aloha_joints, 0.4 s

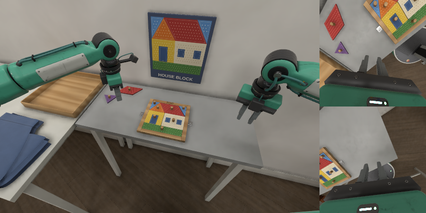R joints 81 71 -74 125 -88 98 -89, 457 -338 143, 0 0 -100, -60 -80 0, 27. L joints 87 33 -82 95 88 -97 -11, 612 139 142, 0 1 -100, -95 -30 0, 26. Torso joints 522. Base. Camera 136 -6 554, 70 -4 -72, -6 -100 0
[1.526, 0.578, -1.430, 1.656, 1.540, -1.695, -0.192, 0.23, 1.410, 1.232, -1.291, 2.175, -1.541, 1.703, -1.557, 0.24, 0.522, 0.000, 0.000, 0.000]

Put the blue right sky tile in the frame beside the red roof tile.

done
